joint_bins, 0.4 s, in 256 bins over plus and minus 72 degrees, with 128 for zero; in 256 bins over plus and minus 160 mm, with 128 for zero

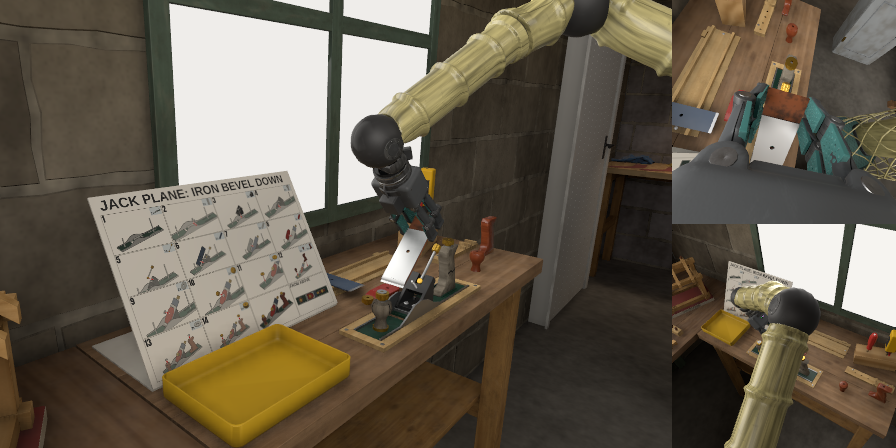R joints 122 20 35 86 -65 -97 -18, 770 -286 187, -34 -60 -73, -87 50 0, 49. Torso joints 680. Base. Camera 773 658 426, 17 -95 -26, -98 -18 3

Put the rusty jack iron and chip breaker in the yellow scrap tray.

130 128 132 124 131 130 126 91 128 128 128 128
